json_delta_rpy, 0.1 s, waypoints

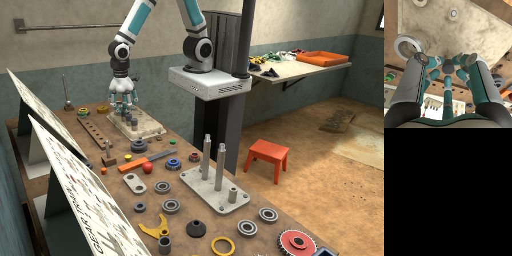R 458 8 87, 0 0 -100, 50 86 0, 37, tips 0 -27 147, 25 -8 147, 16 22 146, -15 21 147, -25 -8 147. Base. Camera 867 1093 572, -52 -72 -45, -82 57 4

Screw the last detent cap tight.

{"arm": {"position": {"x": 0.0, "y": 0.2, "z": 0.0}, "rotation": {"roll": 0.0, "pitch": 0.1, "yaw": 36.8}, "thumb": {"thumb_x": 0.0, "thumb_y": -0.5, "thumb_z": -0.6}, "index": {"index_x": 0.5, "index_y": 0.4, "index_z": -0.7}, "middle": {"middle_x": -0.9, "middle_y": -0.2, "middle_z": -0.4}, "ring": {"ring_x": -0.3, "ring_y": 0.2, "ring_z": 0.1}, "little": {"little_x": 0.0, "little_y": -0.4, "little_z": 0.3}}, "base": {"forward": 0.0, "left": -0.1, "turn_left": 0.0}}
